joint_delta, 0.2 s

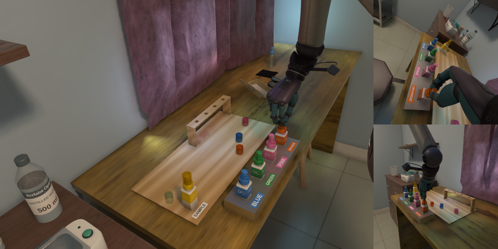R joints 12 53 -31 109 -111 -67 19, 399 -134 128, -1 -1 -100, 32 95 -1, 5, tips 15 36 124, 24 54 125, 7 58 125, -10 43 56, -22 41 51. Torso joints 762. Base. Camera 157 647 635, 54 -65 -54, -81 -59 -9

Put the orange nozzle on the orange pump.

R498496499502498499502495t502521492i499493496m499488495r500500500l500500500 B500500500
